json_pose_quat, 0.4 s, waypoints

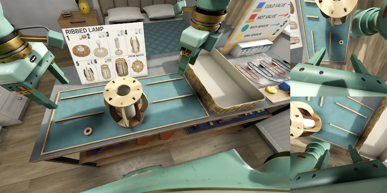R 410 -215 288, 2 0 -100, 56 -83 1, 60. L 404 184 274, -2 -5 -100, -99 16 1, 80. Base. Camera 161 -16 522, 56 -13 -82, -23 -97 0
{"right": {"position": [0.410, -0.215, 0.288], "rotation": [0.004, 0.956, 0.292, 0.007], "gripper": 0.060}, "left": {"position": [0.404, 0.184, 0.274], "rotation": [0.025, 0.649, -0.760, 0.012], "gripper": 0.080}, "base": [0.000, 0.000, 0.000]}

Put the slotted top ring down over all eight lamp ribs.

{"left": {"position": [0.409, 0.224, 0.283], "rotation": [-0.001, 0.707, -0.707, 0.002]}}
